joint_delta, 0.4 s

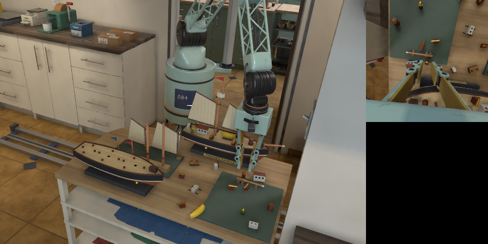R joints -25 47 102 0 31 40, 743 329 878, 0 0 -100, -25 -97 0, 30. Torso joints 157. Base. Camera 1814 217 1635, -87 -12 -49, -16 99 4

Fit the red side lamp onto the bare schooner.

R500504501501493498500
